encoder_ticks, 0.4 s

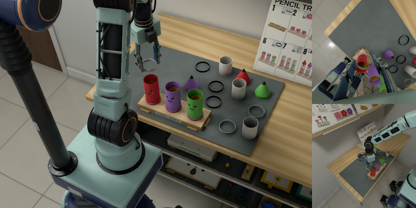R joints -2 16 19 117 -6 48 -40, 418 131 187, 0 1 -100, 90 -44 0, 59. Torso joints 339. Base. Camera -486 -511 1189, 55 38 -74, 50 -86 -8
2030,2225,2265,3377,1976,2600,1598,59,339,0,0,2048

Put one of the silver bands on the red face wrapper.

2078,2169,2283,3461,1994,2576,1435,54,339,0,0,2048
